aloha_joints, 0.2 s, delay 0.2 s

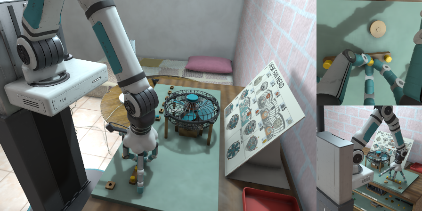R joints 11 30 121 11 38 -66, 458 -49 43, -13 15 -98, 70 72 1, 7, tips 0 -9 143, 113 -36 129, 8 11 145, -7 10 145, -111 -36 130. Torso joints 674. Base. Camera 731 -505 567, -35 78 -52, 91 41 0
[0.197, 0.528, 2.114, 0.190, 0.669, -1.158, 0.05, 0.000, -0.009, 0.143, 0.113, -0.036, 0.129, 0.008, 0.011, 0.145, -0.007, 0.010, 0.145, -0.111, -0.036, 0.130, 0.674, 0.000, 0.000, 0.000]

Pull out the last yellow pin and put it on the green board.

[0.198, 0.534, 2.114, 0.191, 0.663, -1.160, 0.15, 0.000, 0.017, 0.120, 0.113, -0.036, 0.129, -0.009, -0.012, 0.123, 0.009, -0.011, 0.124, -0.112, -0.036, 0.130, 0.674, 0.000, 0.000, 0.000]
